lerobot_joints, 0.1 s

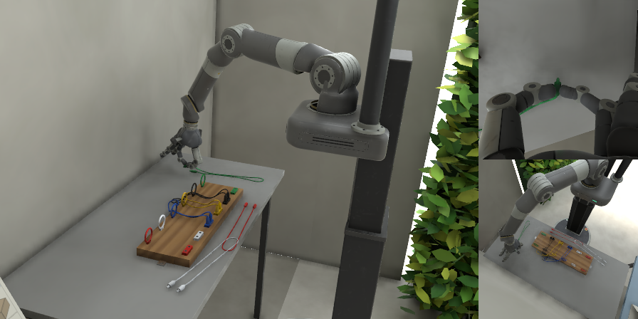R joints 23 78 -9 65 6 37 -23, 664 -324 44, 10 -4 -99, 91 -41 10, 5, tips 0 -16 158, 30 120 161, 0 12 160, -30 117 163. Torso joints 976. Base. Camera -93 1482 851, 26 -89 -37, -95 -30 6
{"j1.pos": 23.5, "j2.pos": 77.7, "j3.pos": -8.5, "j4.pos": 65.2, "j5.pos": 6.3, "j6.pos": 37.2, "j7.pos": -23.4, "grip.pos": 3, "thumb_x.pos": 0.0, "thumb_y.pos": -15.9, "thumb_z.pos": 157.9, "index_x.pos": 30.3, "index_y.pos": 120.3, "index_z.pos": 160.9, "middle_x.pos": 0.0, "middle_y.pos": 11.9, "middle_z.pos": 160.2, "ring_x.pos": -30.3, "ring_y.pos": 117.3, "ring_z.pos": 163.4, "t1.pos": 975.8, "forward.pos": 0.0, "left.pos": 0.0, "turn_left.pos": 0.0}

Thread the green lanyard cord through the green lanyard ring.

{"j1.pos": 25.2, "j2.pos": 77.0, "j3.pos": -5.1, "j4.pos": 67.3, "j5.pos": 3.9, "j6.pos": 34.5, "j7.pos": -31.5, "grip.pos": 1, "thumb_x.pos": 0.0, "thumb_y.pos": -15.1, "thumb_z.pos": 157.6, "index_x.pos": 30.3, "index_y.pos": 121.4, "index_z.pos": 159.7, "middle_x.pos": 0.0, "middle_y.pos": 10.9, "middle_z.pos": 159.8, "ring_x.pos": -30.3, "ring_y.pos": 121.2, "ring_z.pos": 159.8, "t1.pos": 975.8, "forward.pos": 0.0, "left.pos": 0.0, "turn_left.pos": 0.0}
